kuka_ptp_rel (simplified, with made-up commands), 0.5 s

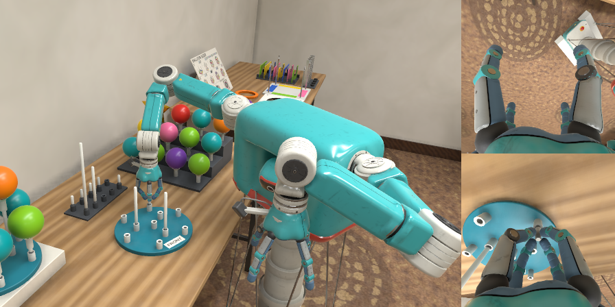R joints 68 93 -88 129 -98 63 80, 327 -388 813, -1 1 -100, -88 47 1, 13, tips 0 -14 124, 13 0 124, 0 13 124, -13 0 123. L joints 79 71 -42 100 -78 116 -39, 439 331 1083, 0 0 -100, 0 -100 0, 126, tips 0 73 123, 73 0 123, 0 -73 123, -73 0 123. Torso joints 388. Base. Camera 934 735 1602, -59 -68 -43, -78 62 7

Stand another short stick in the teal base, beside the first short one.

R: PTP_REL {A1 3.38, A2 5.40, A3 1.60, A4 -9.22, A5 10.58, A6 3.06, A7 -16.25}
R: GRIP(40.3)
R: SET_thumb({thumb_x 0.0, thumb_y -8.0, thumb_z -0.5})
R: SET_index({index_x 8.2, index_y 0.0, index_z -0.6})
R: SET_middle({middle_x 0.0, middle_y 8.2, middle_z -0.6})
R: SET_ring({ring_x -7.8, ring_y 0.0, ring_z -0.1})
L: PTP_REL {A1 -0.07, A2 -0.04, A3 -0.04, A4 -0.02, A5 -0.07, A6 -0.06, A7 -0.03}
